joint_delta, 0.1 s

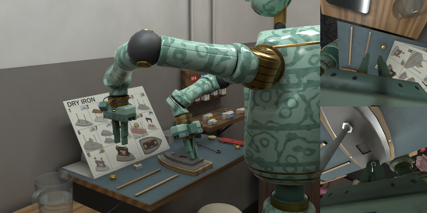R joints 77 7 -97 88 121 -90 128, 333 59 53, -36 15 -92, -38 -92 0, 12. L joints 115 45 -127 96 -99 79 -80, 495 281 153, 0 0 -100, 98 -18 0, 24. Torso joints 373. Base. Camera -249 1285 525, 49 -84 -21, -87 -50 -3

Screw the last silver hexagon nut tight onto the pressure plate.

R502540493557437589644496 L500500500499500500499500 B500500500
